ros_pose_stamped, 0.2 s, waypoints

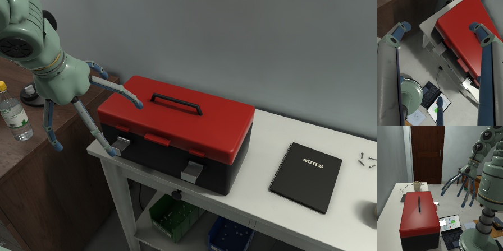R 468 208 273, 41 12 -90, 2 -99 -12, 182, tips 0 -100 191, 95 -31 192, 59 81 191, -59 81 191, -95 -31 192. Camera 93 -210 703, 67 33 -67, 44 -90 -1
pose: {position: {x: 0.4677, y: 0.2080, z: 0.2732}, orientation: {x: -0.975, y: 0.003, z: -0.212, w: 0.062}}
gripper: {position: 0.1823}
thumb: {thumb_x: 0.0000, thumb_y: -0.1002, thumb_z: 0.1914}
index: {index_x: 0.0948, index_y: -0.0308, index_z: 0.1916}
middle: {middle_x: 0.0592, middle_y: 0.0814, middle_z: 0.1912}
ring: {ring_x: -0.0589, ring_y: 0.0811, ring_z: 0.1915}
little: {little_x: -0.0947, little_y: -0.0308, little_z: 0.1916}

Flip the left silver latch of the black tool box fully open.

finished: true
